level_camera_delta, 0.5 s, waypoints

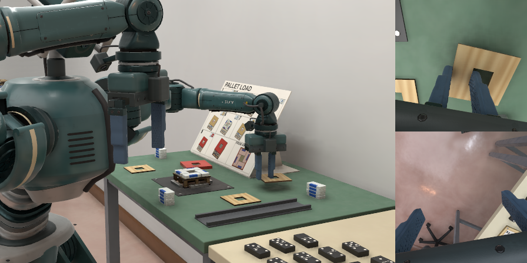R -90 184 858, 0 100 0, 39 0 92, 110. L 194 416 1562, 0 100 0, 97 0 24, 26. Base. Camera 456, 0 18 98, 100 0 0

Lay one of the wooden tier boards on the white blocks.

R500500500 L332464526500482500491 B500500500
